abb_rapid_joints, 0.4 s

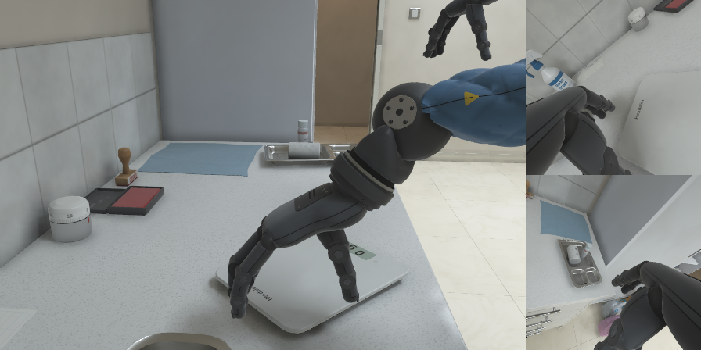R joints 133 1 -82 95 -91 98 -87, 424 85 268, 0 0 -100, 100 0 0, 96, tips 17 -13 122, 29 106 124, 6 107 125, -18 107 121. L joints 71 135 -80 116 77 -43 44, 233 693 56, 0 0 -100, -66 -76 0, 96, tips 16 13 122, 29 -106 124, 6 -107 125, -18 -107 121. Torso joints 301. Camera -95 998 345, 74 -59 -33, -62 -78 -1
T_ROB_R: MoveAbsJ [132.9,1.5,-82.2,95.0,-91.0,97.9,-86.7], vmax, fine, tool0;
T_ROB_R: g_MoveTo 96.0;
T_ROB_R: Set_thumb [16.8,-12.7,121.9];
T_ROB_R: Set_index [29.1,105.9,123.5];
T_ROB_R: Set_middle [5.6,107.0,124.6];
T_ROB_R: Set_ring [-18.0,106.8,121.1];
T_ROB_L: MoveAbsJ [71.1,134.6,-80.4,115.5,77.0,-43.2,43.9], vmax, fine, tool0;
T_ROB_L: g_MoveTo 96.0;
T_ROB_L: Set_thumb [16.5,12.5,121.6];
T_ROB_L: Set_index [29.0,-105.9,123.5];
T_ROB_L: Set_middle [5.6,-106.8,124.6];
T_ROB_L: Set_ring [-18.0,-107.2,121.0];
Set_torso [300.6];

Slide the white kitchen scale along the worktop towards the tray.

T_ROB_L: MoveAbsJ [71.5,132.1,-85.1,114.7,72.2,-39.8,47.0], vmax, fine, tool0;
T_ROB_L: Set_thumb [16.5,12.9,122.5];
T_ROB_L: Set_index [29.3,-105.5,123.7];
T_ROB_L: Set_middle [5.6,-106.6,124.6];
T_ROB_L: Set_ring [-17.6,-106.7,121.0];
